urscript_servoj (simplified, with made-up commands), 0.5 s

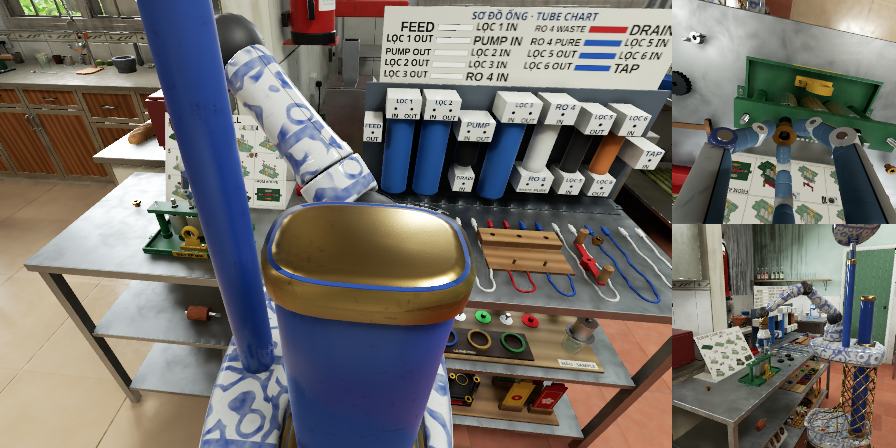R joints -56 45 -8 79 6 57 -23, 404 429 152, -1 -2 -100, 34 94 -2, 22, tips 0 -19 146, 17 9 146, -16 9 146. Torso joints 581. Base. Camera -346 3 649, 80 8 -59, 10 -99 0
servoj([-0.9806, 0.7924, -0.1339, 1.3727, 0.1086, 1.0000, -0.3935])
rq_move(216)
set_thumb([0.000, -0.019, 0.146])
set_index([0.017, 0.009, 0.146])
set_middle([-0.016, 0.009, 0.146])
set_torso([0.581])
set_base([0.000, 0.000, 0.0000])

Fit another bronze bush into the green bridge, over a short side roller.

servoj([-0.9779, 0.8229, -0.1282, 1.3804, 0.1100, 0.9610, -0.3934])
rq_move(243)
set_thumb([0.000, -0.009, 0.141])
set_index([0.005, 0.002, 0.140])
set_middle([-0.004, 0.001, 0.139])
